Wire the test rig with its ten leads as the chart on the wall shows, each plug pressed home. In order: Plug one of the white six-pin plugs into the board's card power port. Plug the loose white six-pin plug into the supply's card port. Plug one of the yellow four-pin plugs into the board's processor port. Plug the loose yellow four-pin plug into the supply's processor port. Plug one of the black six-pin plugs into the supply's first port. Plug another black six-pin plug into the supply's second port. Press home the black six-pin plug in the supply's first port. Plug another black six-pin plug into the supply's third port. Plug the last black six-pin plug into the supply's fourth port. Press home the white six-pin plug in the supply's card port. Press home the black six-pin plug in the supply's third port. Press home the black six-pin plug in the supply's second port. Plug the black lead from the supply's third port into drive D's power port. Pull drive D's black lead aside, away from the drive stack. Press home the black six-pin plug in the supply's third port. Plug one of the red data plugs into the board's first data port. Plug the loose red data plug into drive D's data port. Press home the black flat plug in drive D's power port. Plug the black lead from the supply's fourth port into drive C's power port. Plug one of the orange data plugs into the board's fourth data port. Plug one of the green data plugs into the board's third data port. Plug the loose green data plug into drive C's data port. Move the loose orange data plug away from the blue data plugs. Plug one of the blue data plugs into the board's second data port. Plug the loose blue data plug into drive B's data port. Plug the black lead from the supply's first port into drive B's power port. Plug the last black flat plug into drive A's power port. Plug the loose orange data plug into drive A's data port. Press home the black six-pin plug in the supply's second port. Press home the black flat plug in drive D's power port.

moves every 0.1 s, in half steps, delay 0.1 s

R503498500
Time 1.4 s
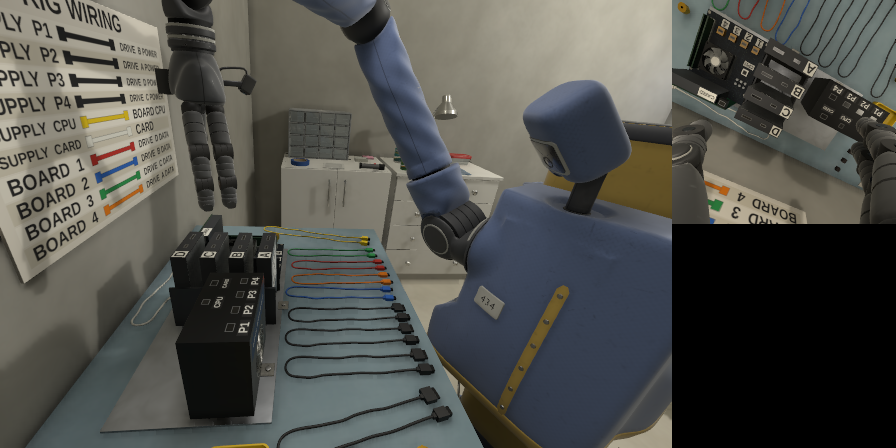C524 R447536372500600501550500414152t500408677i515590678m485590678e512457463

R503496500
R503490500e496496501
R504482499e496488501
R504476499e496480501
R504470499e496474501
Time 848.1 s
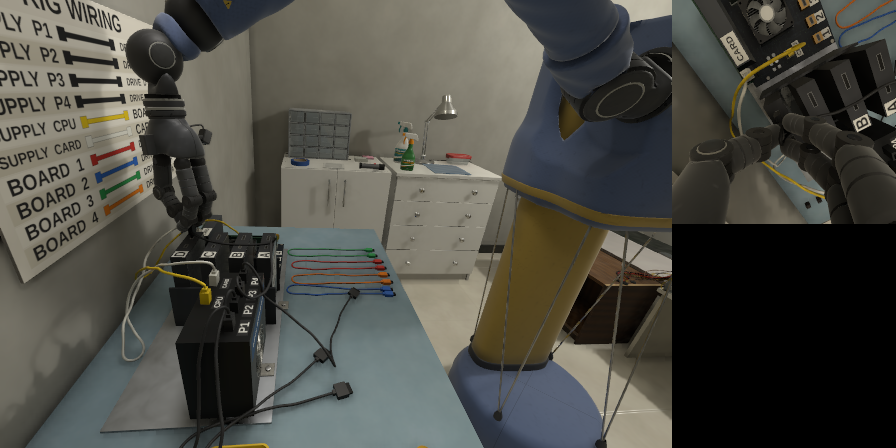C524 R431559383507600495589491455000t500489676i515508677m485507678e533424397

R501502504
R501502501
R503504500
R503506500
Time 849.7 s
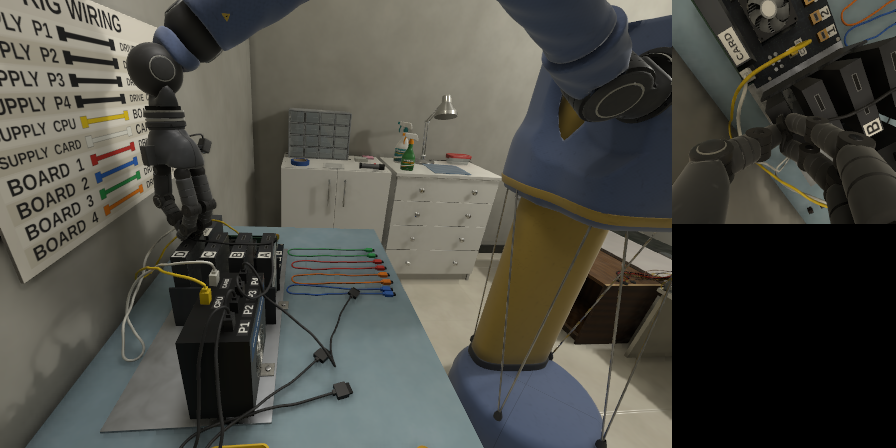C524 R431563383508600495589491455000t500489676i515510678m485506678e532427397

hold
Rt500509496i500491496m500494497
R506500506
Rt500510496i500489496m500492497
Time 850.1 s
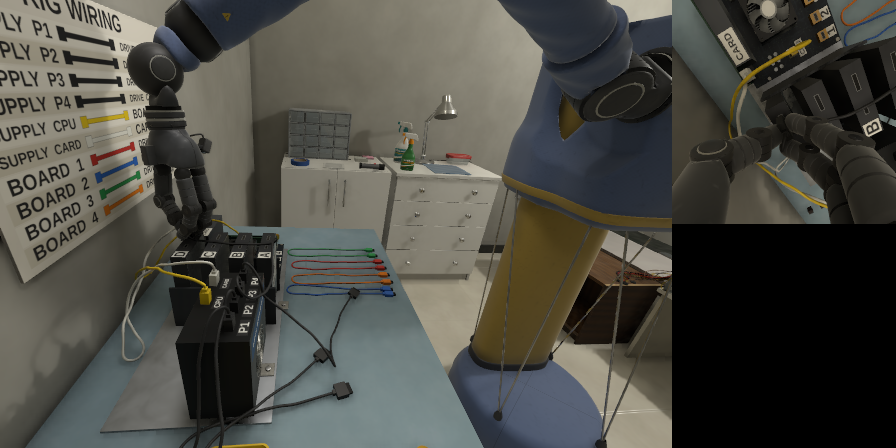C524 R431563384507600495589491455000t500489676i515510678m485506677e532427397

R506500506t500511496m500492497
Rt500511495i500488495
R504502504t500512495m500492496
R503504506
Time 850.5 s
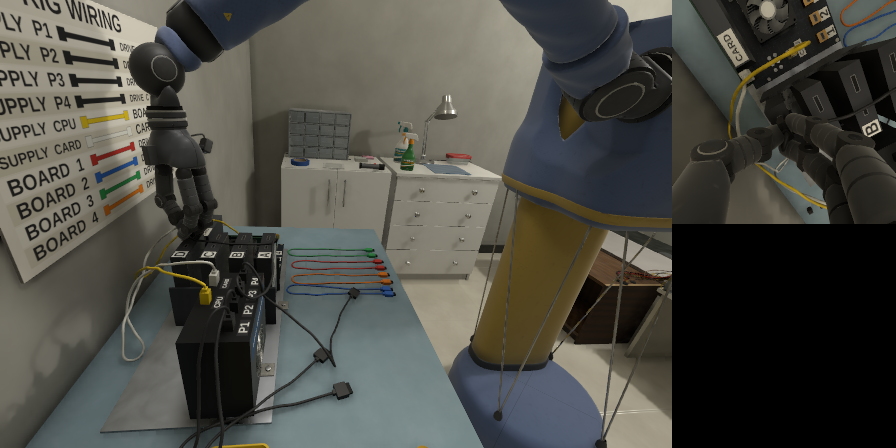C524 R431563384507600495589491455000t500490676i515510679m485505677e532426397

Rt500513494i500486494m500490496
R504504504
Rt500514493i500485493m500490495
hold
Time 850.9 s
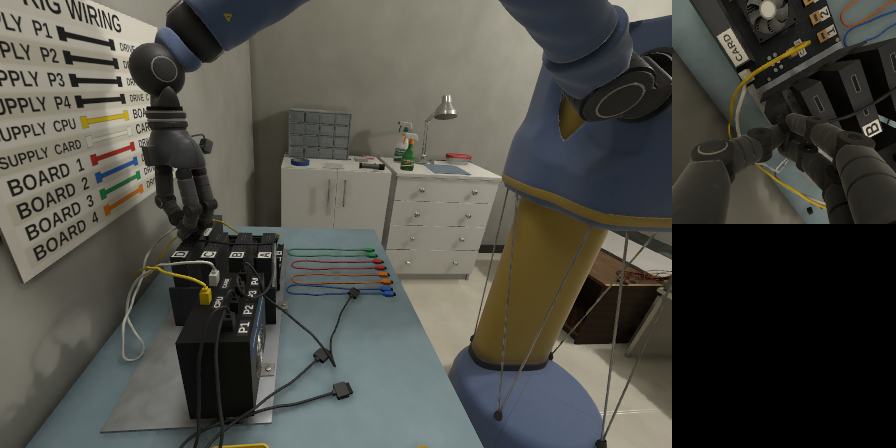C524 R431563384507600495589491455000t500490675i515510679m485504677e532427397

Rt500516493i500484493m500489495
hold
Rt500517492i500483493m500489495
R503504506
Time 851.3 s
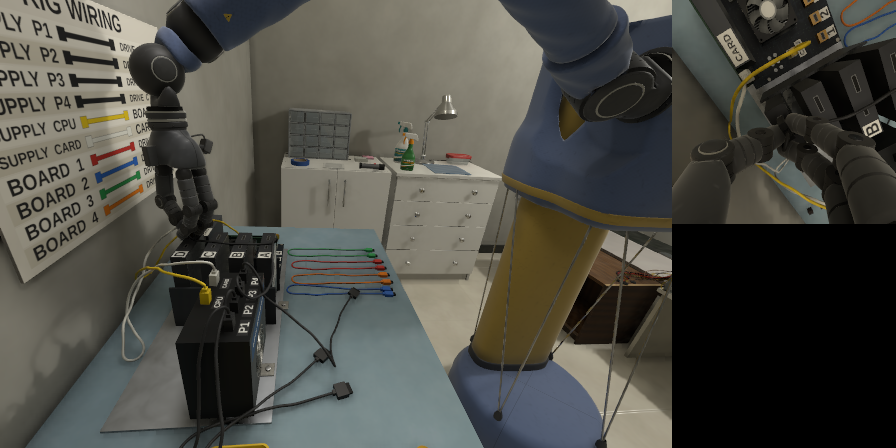C524 R431563384507600495589491455000t500491675i515510678m485503677e532427397

R501506504t500518491i500481492m500488494
hold
R503508506t500519490i500480491m500487493
R503510506
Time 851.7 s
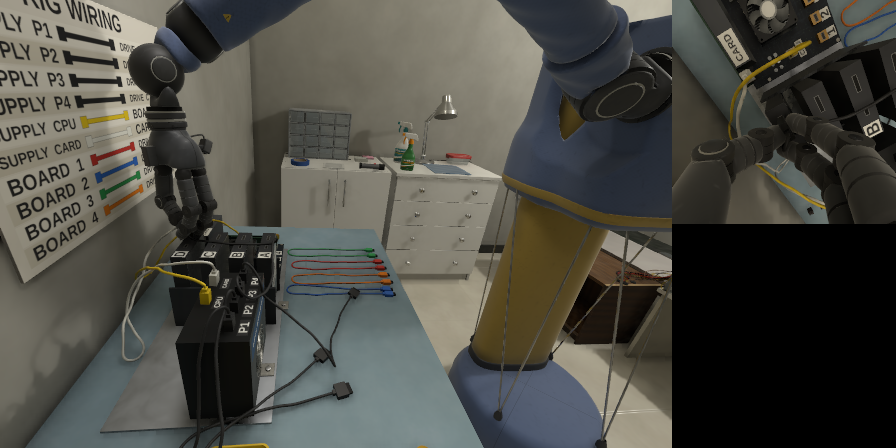C524 R431563384507600495589491455000t500492675i515511679m485502676e532427397

Rt500520489i500479490m500487493
hold
Rt500521489i500477490m500486493
R504508504
Rt500522488i500476489m500486492
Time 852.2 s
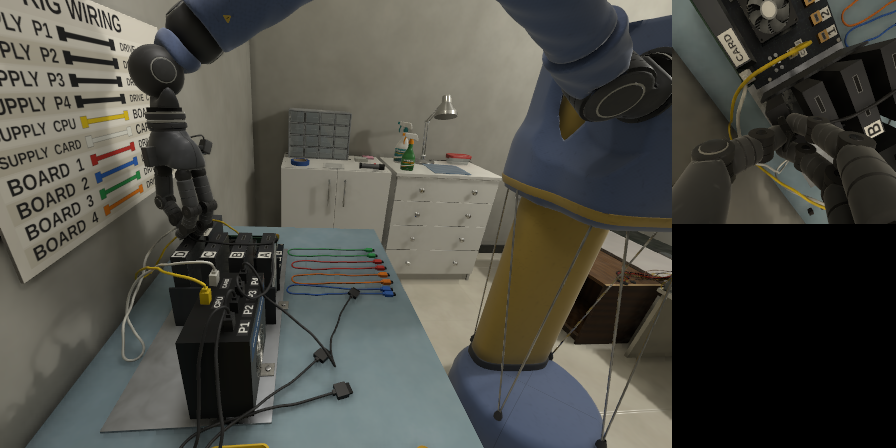C524 R431563384507600495589491455000t500493674i515511679m485501675e532428397

hold
Rt500523487i500475488m500485492
hold
Rt500524486i500474487m500484491
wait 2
R500508506494500491500
R498508507492500483500
R498508510492500486500
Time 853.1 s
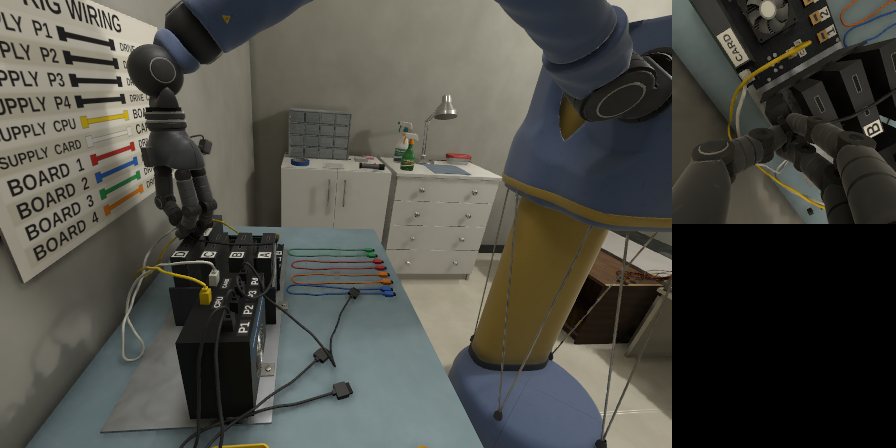C524 R431563384510599494589488455000t500493674i515511678m485501675e530429400

R501508507
hold
hold
hold
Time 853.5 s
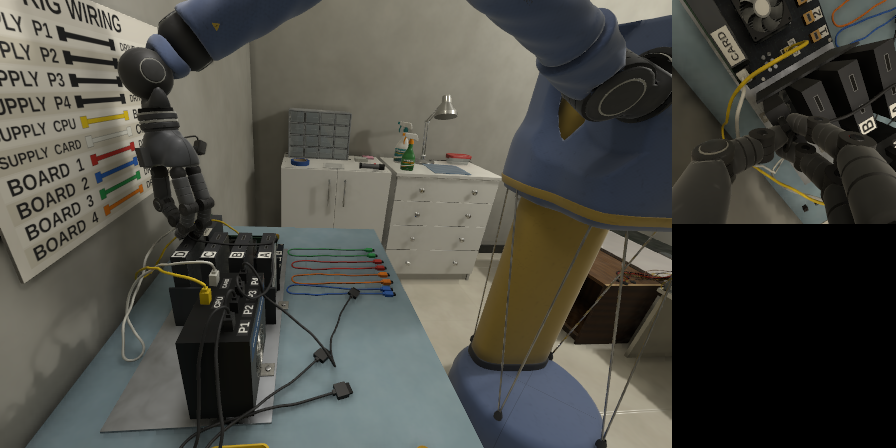C524 R430564384516598490588481455000t500493674i515511678m485501675e526432407

R503506506
R504504504
R504502504
hold
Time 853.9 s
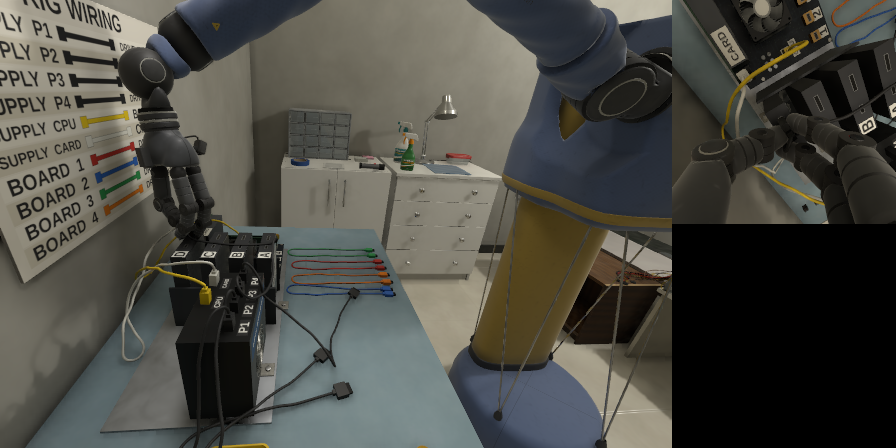C524 R430563384516598490588481455000t500493674i515511678m485501675e526432407

hold
R501504507496508496500
R500504508493516493500
R501504507494514494500
R504506504
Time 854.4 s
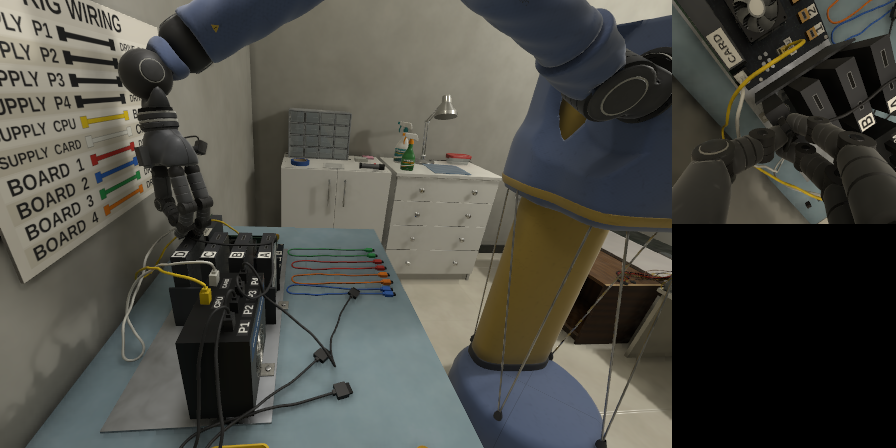C524 R430563384518598487584478451000t500493674i515511678m485501675e525432412

R503506503
R503506503
hold
R503508503
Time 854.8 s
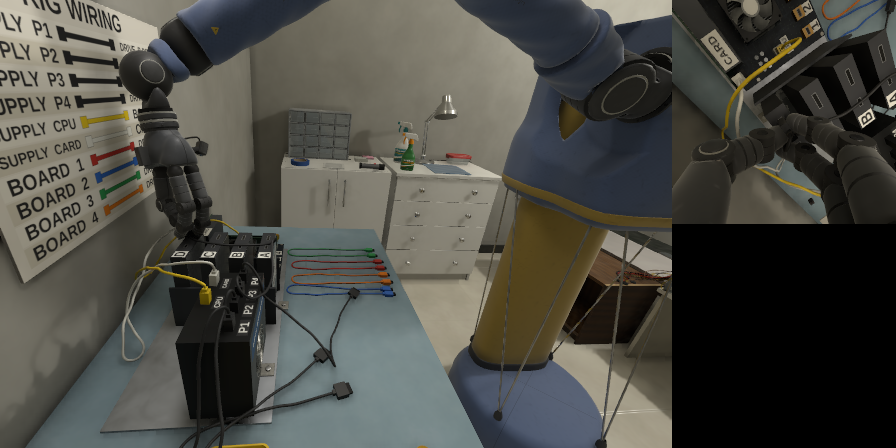C524 R430564385519597486583477449000t500493674i515511678m485500675e524433414

hold
hold
hold
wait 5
R504506501504504501500
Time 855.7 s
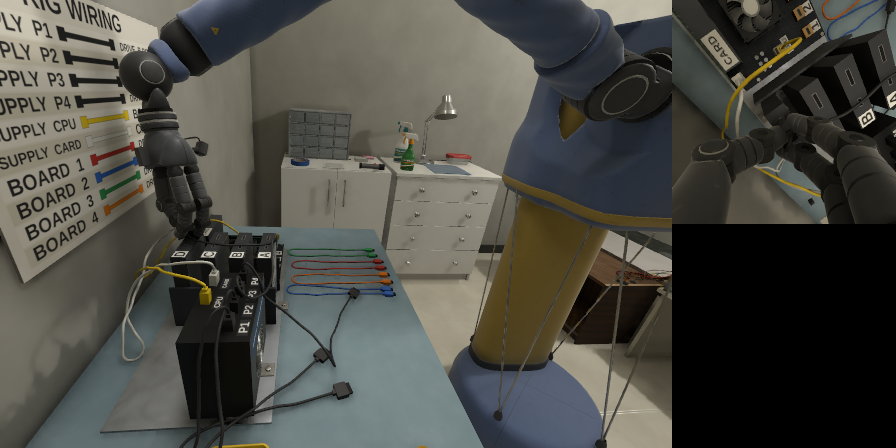C524 R430564385519597486583477449000t500494674i515511678m485501675e524433414

R504506501508506503500
hold
R504508501501502501500
R504508504500502500500
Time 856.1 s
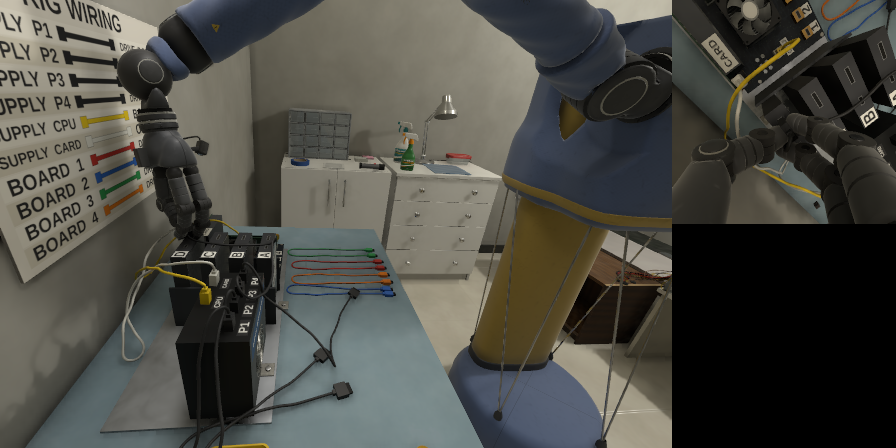C524 R430564384517598489582480446000t500494674i515511678m485501675e525432410

R503510506
hold
R503512503
hold
hold
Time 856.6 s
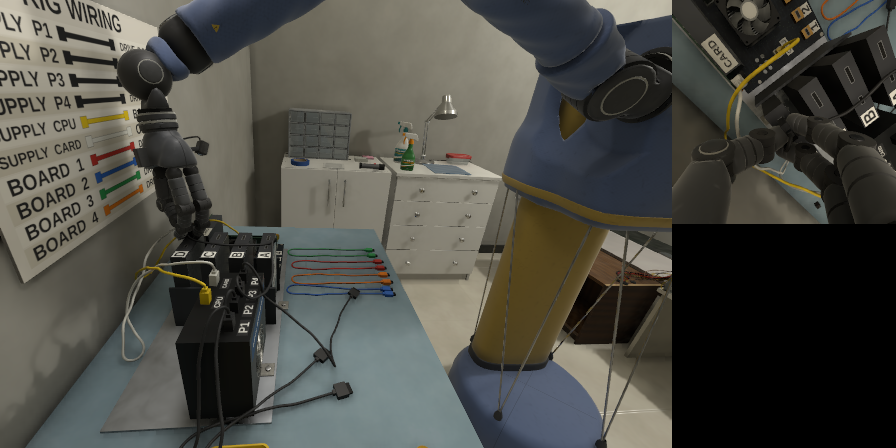C524 R430564384517598489581480445000t500494674i515511678m485501675e525432410

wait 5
R504510504
R504504504t500519489i500477489m500488493
R503498503t500505497i500490495m500501499
Rt500490502i500504499m500515502
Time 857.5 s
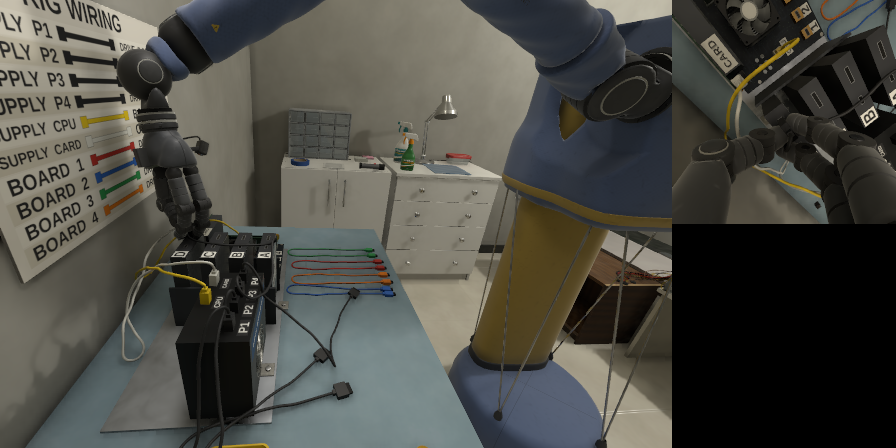C524 R430564384517598489581480445000t500493674i515512679m485501675e525432411

R504496504t500486503i500508500m500518503
R506490503t500483504i500508500m500520504
R506486503t500484504i500506500
R504482501i500502500m500503501
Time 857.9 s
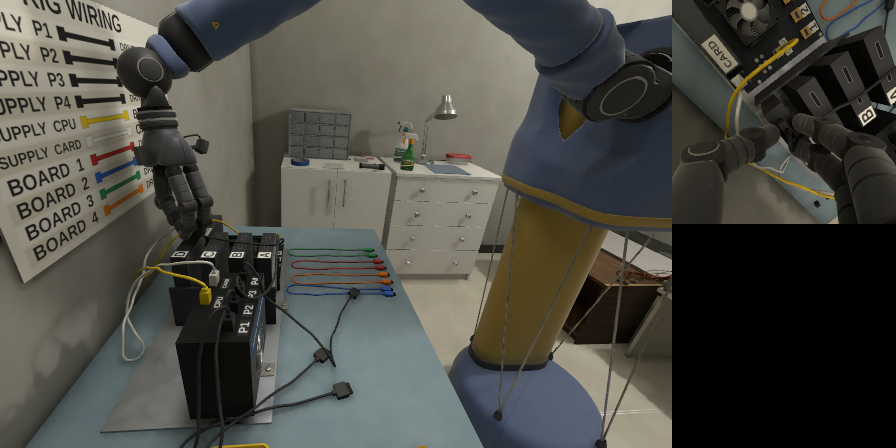C524 R430563384517598489581480445016t500480676i515519678m485519678e526431410

R506480500t500499500m500499500
R506484500t500504499i500499500
hold
hold
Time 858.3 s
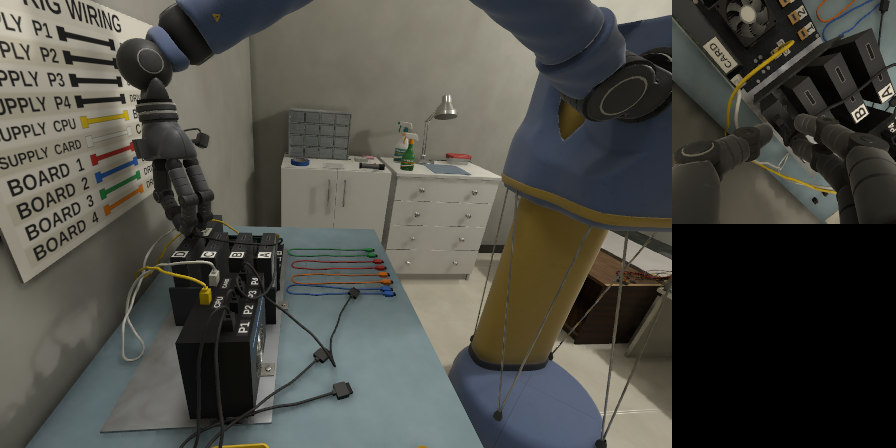C524 R430560384517598489581480445021t500477677i515520678m485520678e527429410

hold
R501500504
R501502504
hold
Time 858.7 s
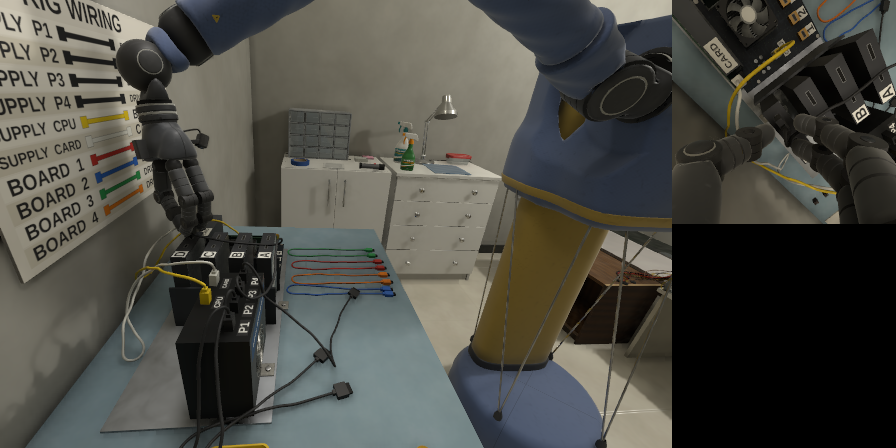C524 R430561384517598489581480445019t500478676i515520678m485520678e527429411

hold
R501496501
hold
Rt500504500i500496500m500496500
Rt500505500i500495500m500495500
Rt500505500i500495500m500495500
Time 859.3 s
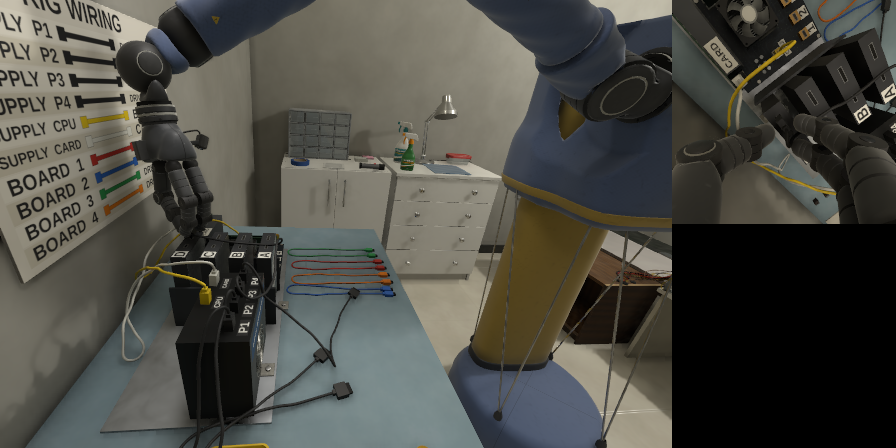C524 R430561384517598489581480445017t500479676i515519678m485519678e526430411

Rt500505500i500495500m500495500
Rt500505500i500495500m500495500
Rt500505500i500495500m500494500
Rt500505500i500495500m500494500
